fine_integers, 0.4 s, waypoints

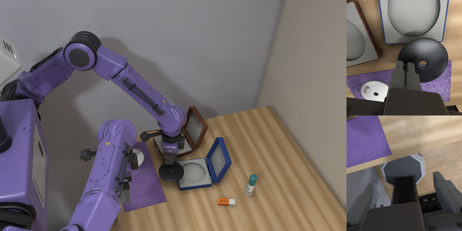R 351 -74 234, 0 0 -100, 0 -100 0, 94. L 529 102 83, -1 0 -100, -26 -97 0, 6. Camera 329 -704 1146, 17 68 -71, 98 -21 4
35093,-7411,23437,-31416,10,-4,9400,52886,10242,8346,-31145,4065,88,599

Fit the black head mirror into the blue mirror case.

35089,-7395,23438,-31416,17,14,9400,60424,11181,6715,-31355,1555,15,0
